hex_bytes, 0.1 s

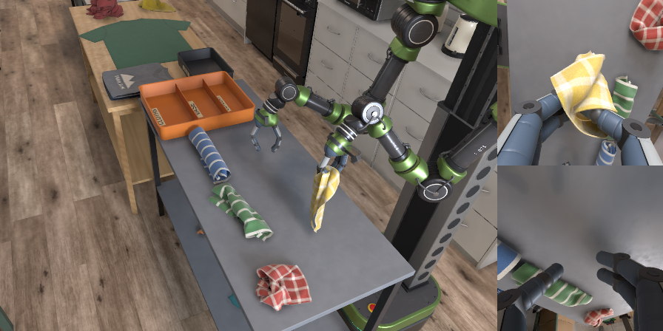R 118 952 1209, 6 95 -32, 100 -7 -4, 39, tips 0 -29 145, 12 27 147, -12 27 147. L 296 842 945, -10 99 -4, -85 -11 -51, 0, tips 0 4 141, 12 -4 144, -12 -7 144. Base. Camera 1083, 4 65 76, 100 -5 0

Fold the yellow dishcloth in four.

800800800800800800B018008008008008008008008008007977EA80C7FC80380CFFF800800800800800800800800800800800800
